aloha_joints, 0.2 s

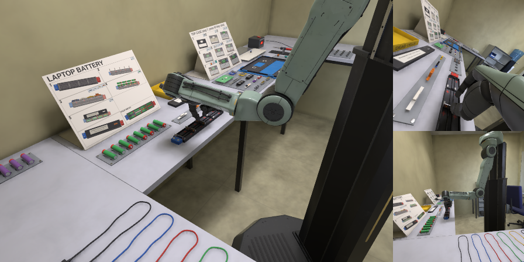R joints 35 11 86 -50 -106 104, 343 -393 808, -11 -22 -97, -83 -52 21, 9, tips 20 35 149, 21 73 150, 8 53 88, -13 48 79. Torso joints 673. Base. Camera 509 555 1334, -13 -84 -54, -99 16 -2
[0.606, 0.199, 1.499, -0.871, -1.856, 1.809, 0.08, 0.020, 0.035, 0.149, 0.021, 0.073, 0.150, 0.008, 0.053, 0.088, -0.013, 0.048, 0.079, 0.673, 0.000, 0.000, 0.000]

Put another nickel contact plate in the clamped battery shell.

[0.705, 0.194, 1.534, -0.867, -1.815, 1.713, 0.03, 0.019, 0.040, 0.148, 0.021, 0.073, 0.150, 0.008, 0.053, 0.089, -0.013, 0.048, 0.080, 0.673, 0.000, 0.000, 0.000]
